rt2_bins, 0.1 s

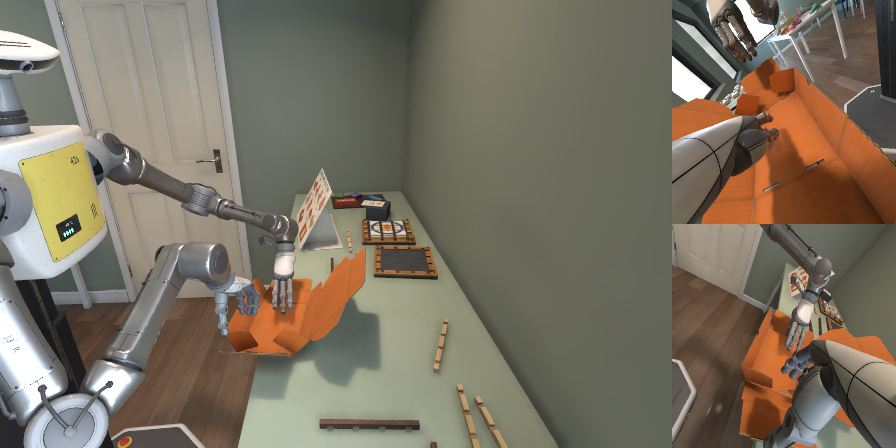R 450 -46 950, -4 -10 -99, 38 92 -11, 86, tips 10 0 134, 25 101 136, 6 102 136, -11 101 131. L 544 258 812, 0 -1 -100, 4 100 -1, 30, tips 31 -105 100, 29 -155 104, 5 -146 128, -19 -156 106. Base. Camera 651 -824 1524, 7 92 -39, 100 -9 -2

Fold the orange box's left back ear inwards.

0 137 142 125 130 126 135 56 128 128 128 128 128 128 128 128 128 128 128 128 130 149 132 133 128 129 163 128 128 128 128 128 128 128 126 125 128 128 128 128 128 128
